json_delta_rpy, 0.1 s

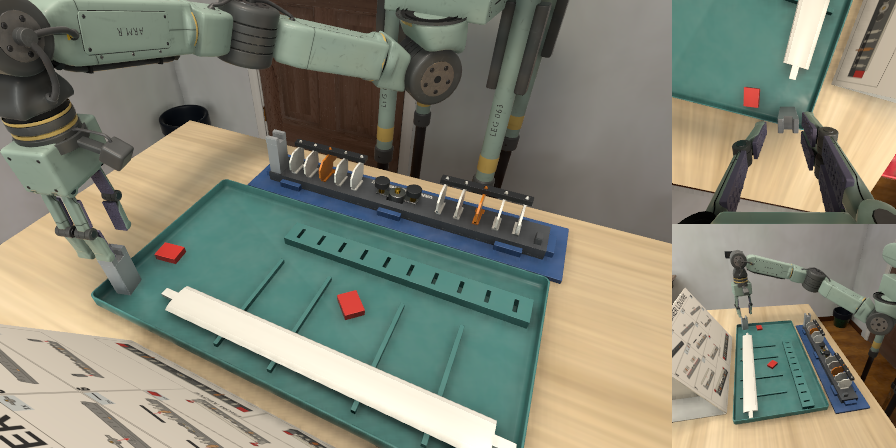R 850 -158 107, -1 1 -100, 93 37 -1, 44. Base. Camera 1009 312 468, -61 -42 -67, -55 83 -2

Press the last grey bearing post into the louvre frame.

{"arm": {"position": {"x": 0.9, "y": 0.0, "z": -0.7}}}
